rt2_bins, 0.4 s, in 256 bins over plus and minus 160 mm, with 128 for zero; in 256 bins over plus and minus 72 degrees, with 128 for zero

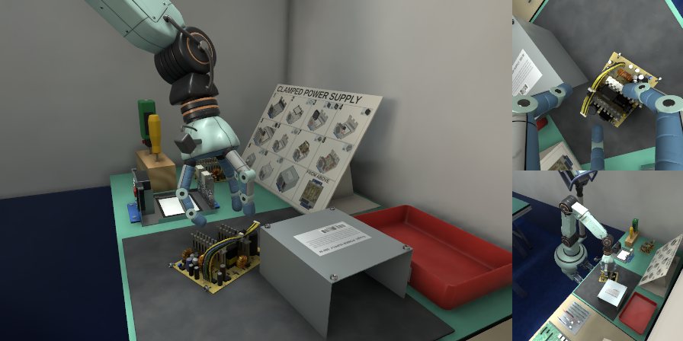R 408 -54 100, 15 -34 -93, -39 84 -37, 76, tips 0 -46 147, 40 23 146, -40 23 147. Base. Camera 247 -522 330, 39 87 -31, 91 -41 1

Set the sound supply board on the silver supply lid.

0 127 126 102 128 128 128 119 128 128 128 128 128 128 128 128 128 128 128 128
